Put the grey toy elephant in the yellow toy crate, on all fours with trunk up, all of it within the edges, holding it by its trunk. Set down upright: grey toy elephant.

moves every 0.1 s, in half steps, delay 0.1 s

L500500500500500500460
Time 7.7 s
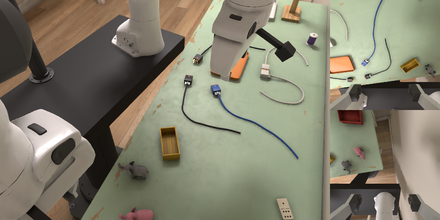C549 R457593279500600500445500416080e363500342 L537599368500600500446500416080e486499465

L493502495500498500460
L481506489500496500460
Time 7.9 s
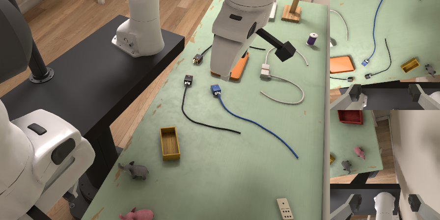C549 R457593279500600500445500416080e363500342 L537599368500600500446500416080e486500465

L459516478500494500500
L440524468500490500464
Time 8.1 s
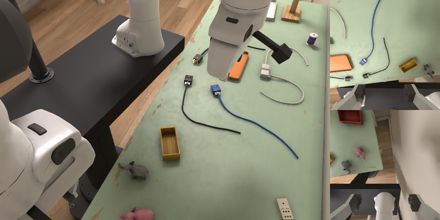C549 R457593279500600500445500416080e363500342 L533600365500600500448500414044e486500464

L424530459500488500500
L414532452500486500500
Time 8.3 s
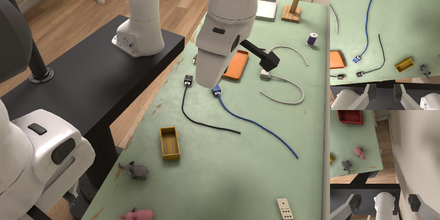C549 R457593279500600500445500416080e363500342 L524604361500600500453500412030e486500461

L410534451500484500500
L410534451500486500500
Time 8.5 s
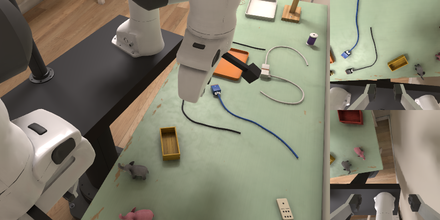C549 R457593279500600500445500416080e363500342 L514607355500600500459500409030e486501457

L410534451500486500500
L411534449498484499500
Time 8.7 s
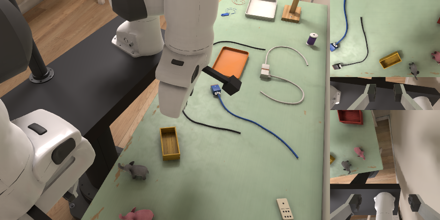C549 R457593279500600500445500416080e363500342 L504611350500600501464501407030e486503452

L410536451497486501500
L412538451499486502500
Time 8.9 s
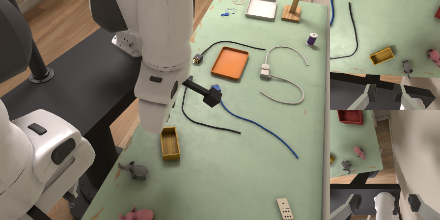C549 R457593279500600500445500416080e363500342 L494615344500600500470500405030e486505447

L414542452500486500500
L416548453498486499500
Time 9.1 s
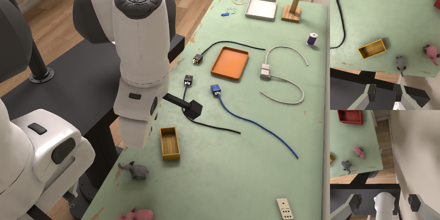C549 R457593279500600500445500416080e363500342 L484620339500600501476501403030e486509441

L424552459497486501500
L437554464497488501500
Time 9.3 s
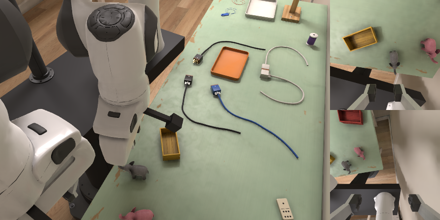C549 R457593279500600500445500416080e363500342 L476626334500600501482501402030e485513434

L456552475498490499500
L475546487500492500500
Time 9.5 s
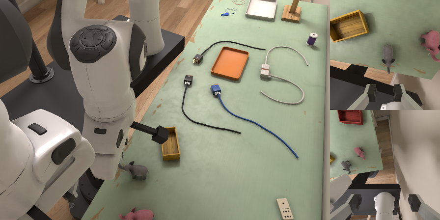C549 R457593279500600500445500416080e363500342 L470631331500600500486501401030e484516429

L490530493
L499516497497498501500
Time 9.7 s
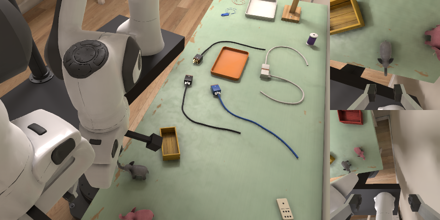C549 R457593279500600500445500416080e363500342 L469635330500600501488501401030e484518427

L501506498
L502502501500500500500
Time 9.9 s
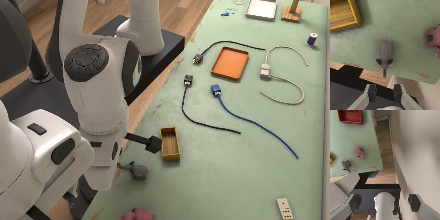C549 R457593279500600500445500416080e363500342 L469636330500600500489500401030e484519426

hold
hold
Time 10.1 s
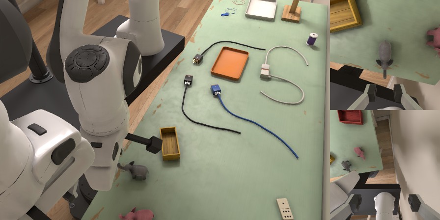C549 R457593279500600500445500416080e363500342 L469636330500600500488500401030e484519426

L500502500
L500508500
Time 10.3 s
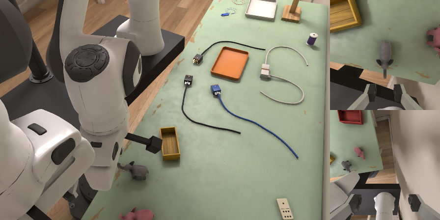C549 R457593279500600500445500416080e363500342 L469636330500600500488500401030e484519426

L502516501
L502526501
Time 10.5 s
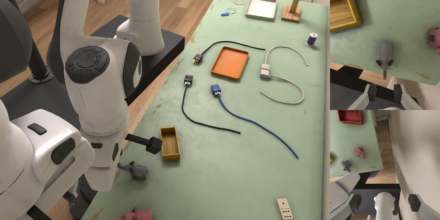C549 R457593279500600500445500416080e363500342 L469638330500600500488500401030e484519426

L500532500
L500528500
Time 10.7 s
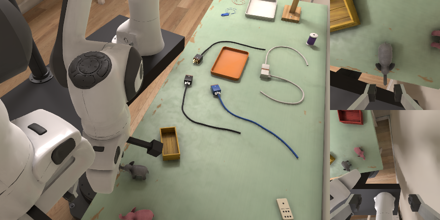C549 R457593279500600500445500416080e363500342 L469641330500600500488500401030e484521424

L500522500
L500514500
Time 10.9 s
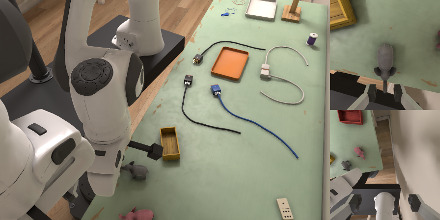C549 R457593279500600500445500416080e363500342 L469644330500600500489500401030e484522423

L500508500
hold
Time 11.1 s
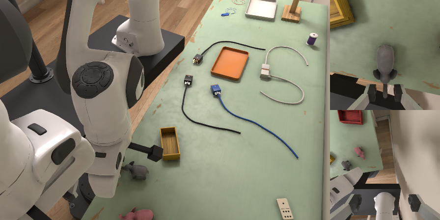C549 R457593279500600500445500416080e363500342 L469645330500600500488500401030e484523422

hold
L500500500500500500470
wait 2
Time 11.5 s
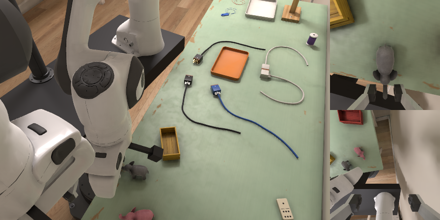C549 R457593279500600500445500416080e363500342 L469645330500600500488500401030e484523422

hold
hold
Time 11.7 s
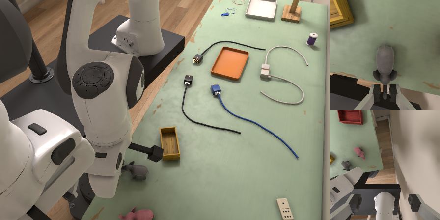C549 R457593279500600500445500416080e363500342 L469645330500600500488500401006e484523422

hold
L500498500
L500488500
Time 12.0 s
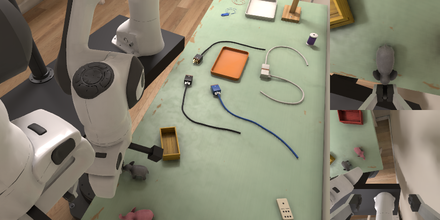C549 R457593279500600500445500416080e363500342 L469645330500600500488500401006e484523422

L500476500500502500500
L503464503500512500500
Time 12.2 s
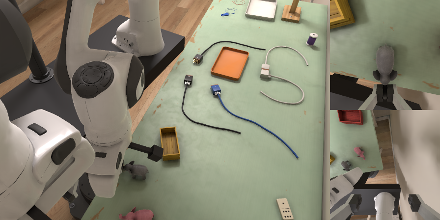C549 R457593279500600500445500416080e363500342 L469643330500600500488500401006e484521423

L508458508500522500500
L516462513500528500500
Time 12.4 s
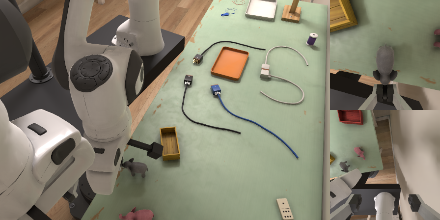C549 R457593279500600500445500416080e363500342 L469639330500600500482500402006e485519426

L520474519500532500500
L525484524502534501500
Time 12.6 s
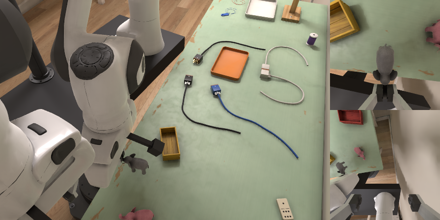C549 R457593279500600500445500416080e363500342 L471635332500600499470499405006e486516429

L528490527502534501500
L529494528500534500500
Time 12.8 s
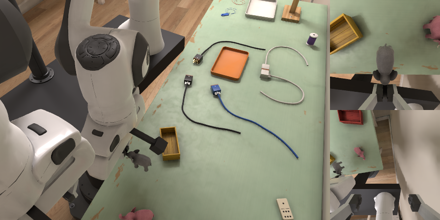C549 R457593279500600500445500416080e363500342 L474633335500600500457500410006e487515432

L529498528500532500500
L528498525500532500500
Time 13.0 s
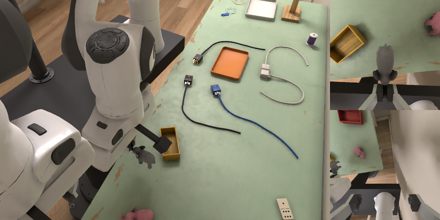C549 R457593279500600500445500416080e363500342 L478633338500600499445499416006e488513434

L529500528501534498500
L529500528501534498500
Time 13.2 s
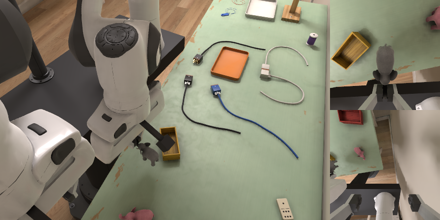C549 R457593279500600500445500416080e363500342 L481633341500600499435499424006e489512436

L528500527502534501500
L530500526502534501500
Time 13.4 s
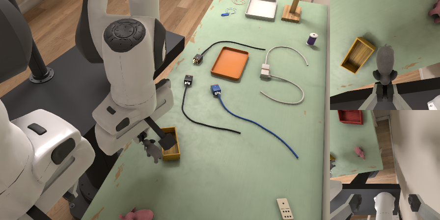C549 R457593279500600500445500416080e363500342 L484633344500600500425500434006e490511438

L529500528500534500500
L529500528500534500500
